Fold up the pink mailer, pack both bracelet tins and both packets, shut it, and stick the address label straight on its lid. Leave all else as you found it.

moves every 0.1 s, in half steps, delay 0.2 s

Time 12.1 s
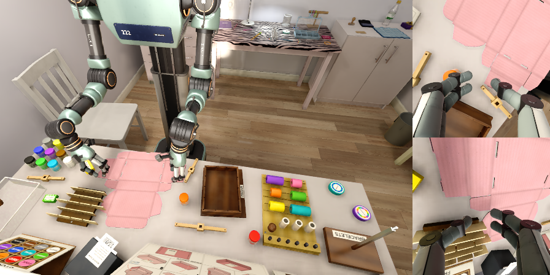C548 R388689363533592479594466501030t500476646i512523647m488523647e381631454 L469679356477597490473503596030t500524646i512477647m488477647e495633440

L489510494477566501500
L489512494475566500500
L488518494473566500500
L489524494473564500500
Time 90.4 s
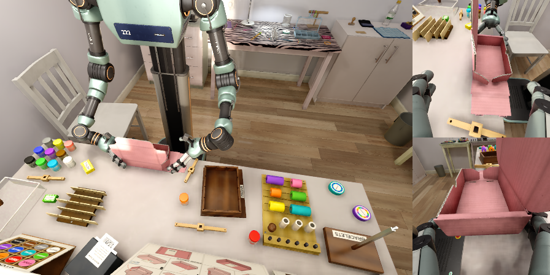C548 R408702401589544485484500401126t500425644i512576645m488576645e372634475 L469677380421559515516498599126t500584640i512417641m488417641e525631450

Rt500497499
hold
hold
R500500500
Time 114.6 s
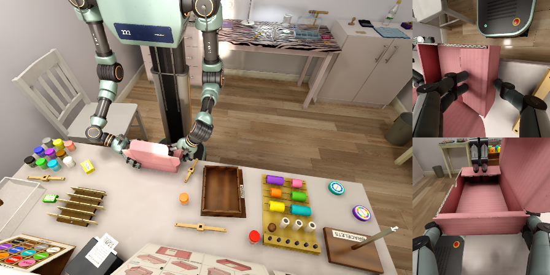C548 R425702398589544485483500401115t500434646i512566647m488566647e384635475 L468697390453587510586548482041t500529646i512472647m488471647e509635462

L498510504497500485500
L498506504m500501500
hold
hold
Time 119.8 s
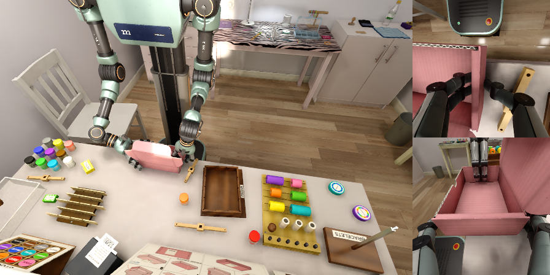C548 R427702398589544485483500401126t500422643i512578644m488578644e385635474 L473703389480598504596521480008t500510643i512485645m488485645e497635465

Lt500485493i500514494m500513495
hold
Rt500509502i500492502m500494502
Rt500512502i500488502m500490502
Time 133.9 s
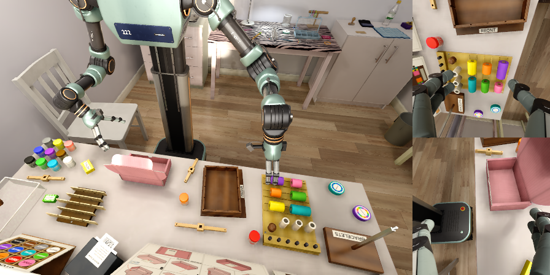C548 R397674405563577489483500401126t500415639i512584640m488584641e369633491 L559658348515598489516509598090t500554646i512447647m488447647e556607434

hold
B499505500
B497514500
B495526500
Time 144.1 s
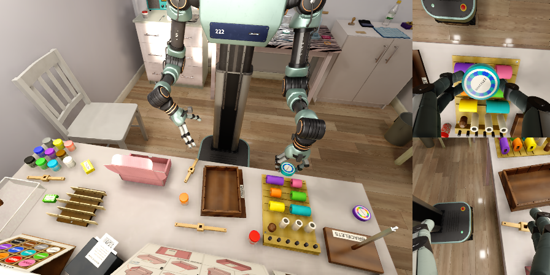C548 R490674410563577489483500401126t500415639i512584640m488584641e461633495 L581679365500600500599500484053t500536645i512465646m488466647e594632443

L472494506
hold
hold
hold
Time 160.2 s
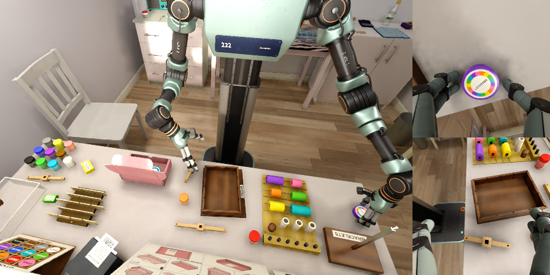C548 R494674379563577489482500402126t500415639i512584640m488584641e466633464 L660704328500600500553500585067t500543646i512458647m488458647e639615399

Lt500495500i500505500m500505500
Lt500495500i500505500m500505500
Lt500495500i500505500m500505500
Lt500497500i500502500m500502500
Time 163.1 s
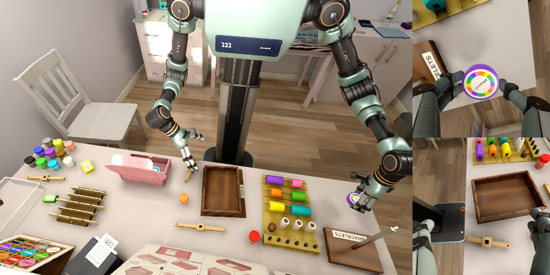C548 R494674379563577489482500402126t500415639i512584640m488584641e466633464 L639682334501600500550500587053t500535645i512465646m488465646e643619414

L386494533501494503500
L386490533502496501500
L388490534500496500500
L387488531500494500500
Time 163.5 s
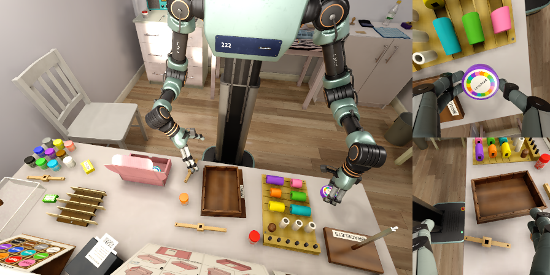C548 R494674379563577489482500402126t500415639i512584640m488584641e466633464 L615681340500600500546500589053t500535645i512465646m488465646e628628419

L397486530500494500500
L406484525500496500500
L430488522502498501500
L451490515502498501500
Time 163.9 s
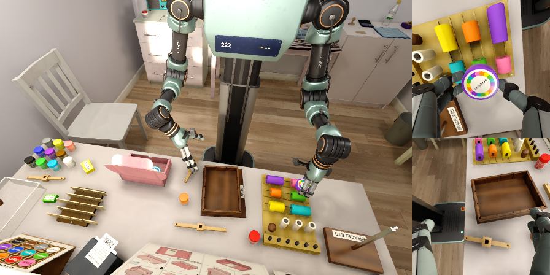C548 R494674379563577489482500402126t500415639i512584640m488584641e466633464 L593679346500600500543500590053t500535645i512465646m488465646e605634424

L475494509
hold
hold
hold
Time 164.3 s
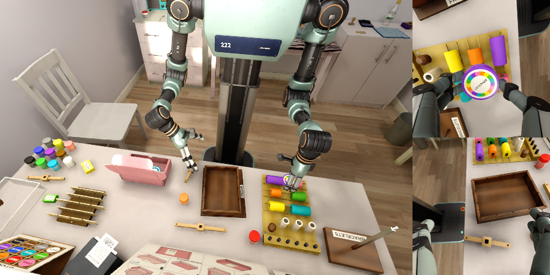C548 R493674379563577489482500402126t500415639i512584640m488584641e466633464 L584678349500600500542500591053t500535645i512465646m488465646e597635425

hold
hold
L502500501
hold
hold
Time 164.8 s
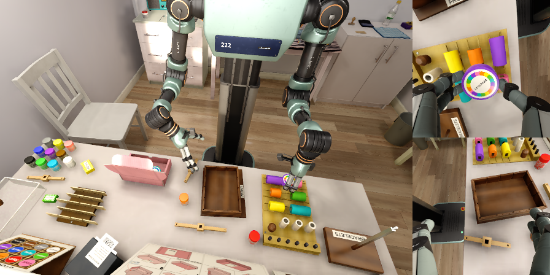C548 R494674379563577489482500402126t500415639i512584640m488584641e466633464 L584678349500600500542500591053t500535645i512465646m488465646e597635425

hold
B500498498
B499491493
B497481486
L496496503498500499500 B494470479
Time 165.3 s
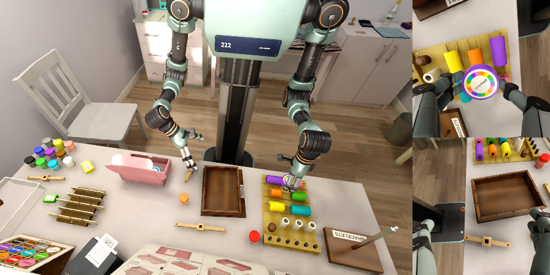C548 R492674379563577488481500402126t500415639i512584640m488584641e465633465 L582678348500600500543500590053t500535645i512465646m488465646e596635425

B492460471
B491453465
B490446459
B488440455
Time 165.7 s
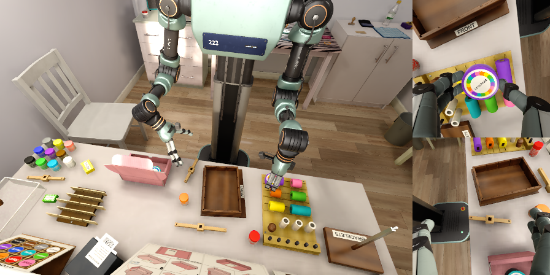C548 R475674387562577484475500403126t500415639i512584640m488584641e455633473 L563678351500600500548500587053t500535645i512465646m488465646e585635426

L499498502 B487436452
B486432449
B485429446
B485431447
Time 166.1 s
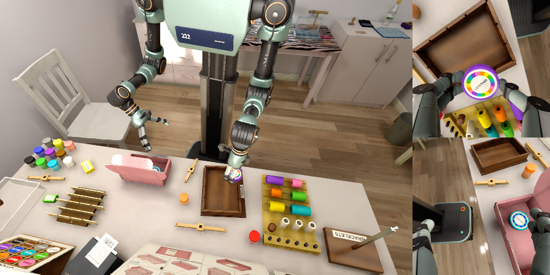C548 R438674410559577475461500408126t500415639i512584640m488584641e429633500 L519678360500600500561500579053t500535645i512465646m488465646e549635433

B485431447
B487436452
B488438454
B490446459
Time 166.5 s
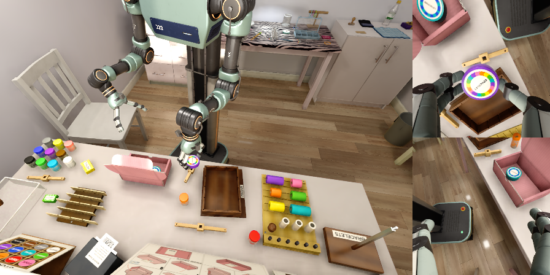C548 R404674438555577466447500415126t500415639i512584640m488584641e410633528 L477678377500600500572500569053t500535645i512465646m488465646e518635443

B491452463
B493460470
B494469477
B496480485
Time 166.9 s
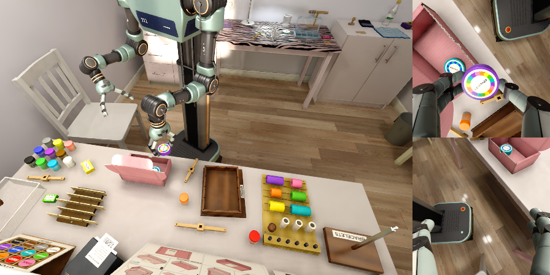C548 R383674460551576460439500421126t500415639i512584640m488584641e399633549 L449678392500600500579500561053t500535645i512465646m488465646e497635453

B498490492
hold
hold
hold
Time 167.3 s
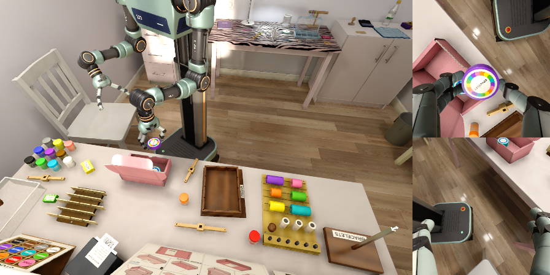C548 R378674467550576459436500423126t500415639i512584640m488584641e396633555 L442678397500600500581500558053t500535645i512465646m488465646e492635457

hold
hold
hold
hold
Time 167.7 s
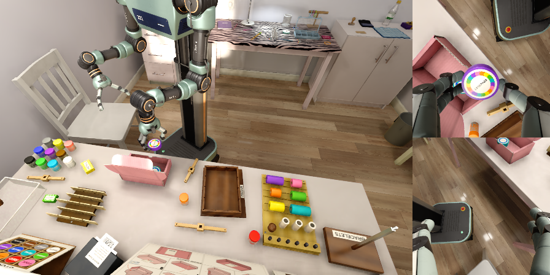C548 R379674467550577459436500423126t500415639i512584640m488584641e396633555 L443678396500600500581500559053t500535645i512465646m488465646e492635457

hold
L489504487
L475510474
L458514455
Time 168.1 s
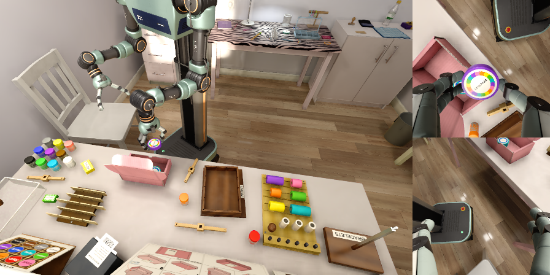C548 R379674467550577459436500423126t500415639i512584640m488584641e396633555 L442678395500600500581500559053t500535645i512465646m488465646e491635456

L448518444
L442518438
L446516443
L461514457
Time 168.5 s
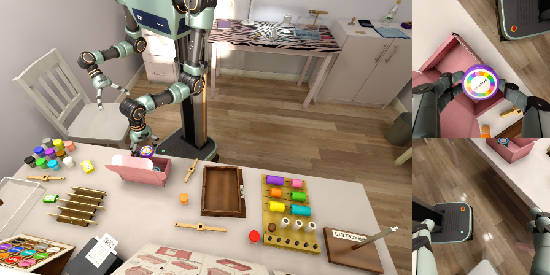C548 R378674467550577459436500423126t500415639i512584640m488584641e396633555 L432682385500600500581500559053t500535645i512465646m488465646e481632446

L475516474
L489510490
L497502496
hold
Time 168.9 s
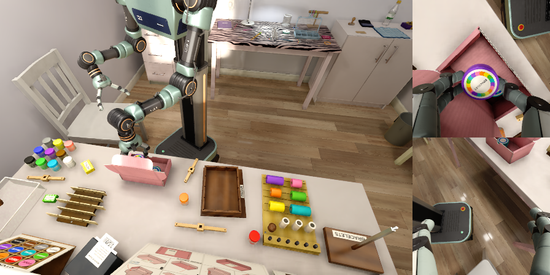C548 R378674467550577459436500423126t500415639i512584640m488584641e396633555 L425686378500600500581500559053t500535645i512465646m488465646e476629440

hold
L501518503
L503538504
L502548505
L502544505
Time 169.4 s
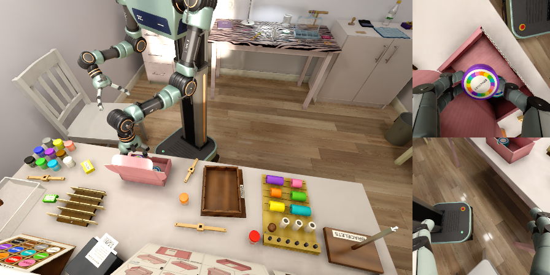C548 R378674467550577459436500423126t500415639i512584640m488584641e396633555 L425688378500600500581500559053t500535645i512465646m488465646e476629440

L500538504
L501530503
L502524501
L502520501
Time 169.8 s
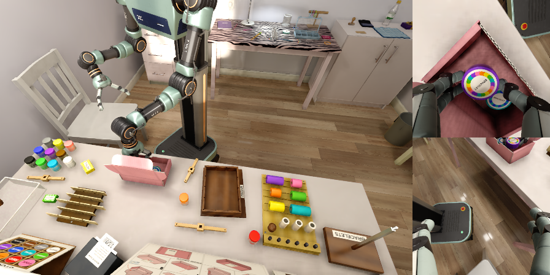C548 R378674467550577459436500423126t500415639i512584640m488584641e396633555 L425697379500600500581500559053t500535645i512465646m488465646e475629440

L502518501
L502516501
L502510501
hold
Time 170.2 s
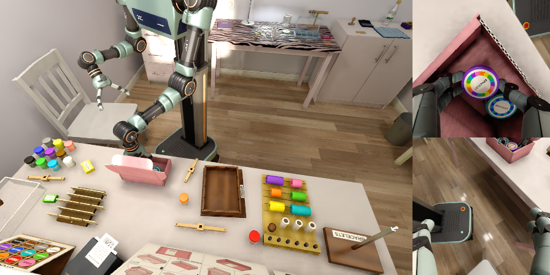C548 R378674467550577459436500423126t500415639i512584640m488584641e396633555 L425702379500600500581500559053t500535645i512465646m488465646e475629439

hold
Lt500490498i500508499m500508499
Lt500496500i500503500m500503500
Lt500501500i500499500m500499500
Lt500502500i500498500m500498500
Lt500503500i500497500m500497500
Lt500504500i500496500m500496500
Lt500505500i500495500m500495500
Li500497500m500497500
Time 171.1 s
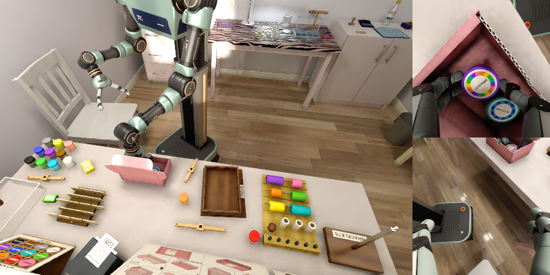C548 R378674467550577459436500423126t500415639i512584640m488584641e396633555 L425703378500600500581500559063t500540646i512461647m488460646e475629439

Lt500502500
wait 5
L502496501
L502480501
L502460501
L502440501
L501428503
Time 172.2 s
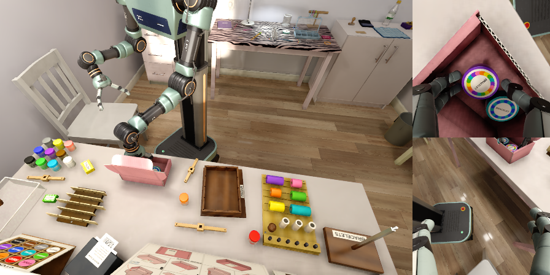C548 R378674467550577459436500423126t500415639i512584640m488584641e396633555 L425701378500600500581500559066t500542646i512459646m488459646e476629439

L501430503
L502442501
L502466501
L500486500
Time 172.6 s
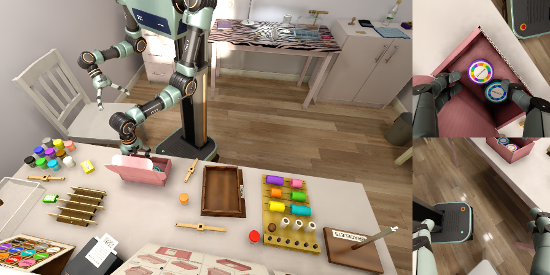C548 R378674467550577459436500423126t500415639i512584640m488584641e396633555 L425687379500600500581500559066t500542646i512459646m488459646e476630440

hold
hold
R478498516503500506500t500504503i500498502m500494503 L516492517
R452498531510500512500t500512506i500490506m500487505 L529482535
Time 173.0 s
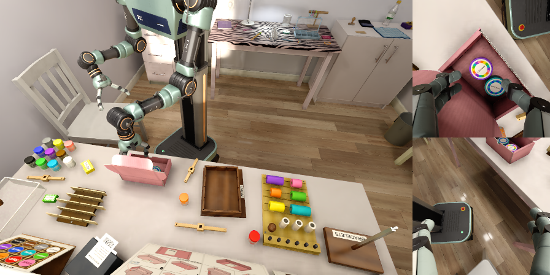C548 R378674467550577459436500423126t500415639i512584640m488584641e396633555 L425684378500600500581500559066t500542646i512459646m488459646e476630440

R425498549513500518500t500513506i500489506m500487505 L546476555
R410498559516500522500t500511503i500488504m500491503 L552476565
R401498565519500524500t500506501i500489501m500490501 L552478565
R396498565521500524500i500487500m500486500 L545480557
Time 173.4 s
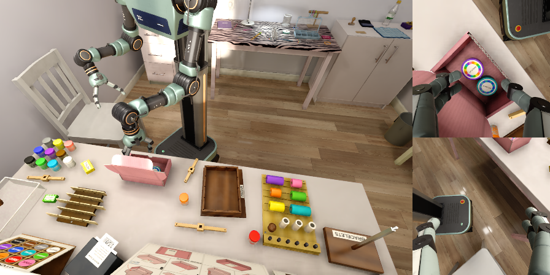C548 R367674474542584465436500423126t500426645i512575646m488572646e384629562 L432681386500600500581500559066t500542646i512459646m488459646e483633450

R394498564522500527500t500502500i500488500m500487500 L534484543
R397500564520500526500t500506500i500487500m500488500 L524490528
R396500565520500526500t500511500i500487500m500487500 L513494514
R399498565521500524500t500511500i500487500m500487500
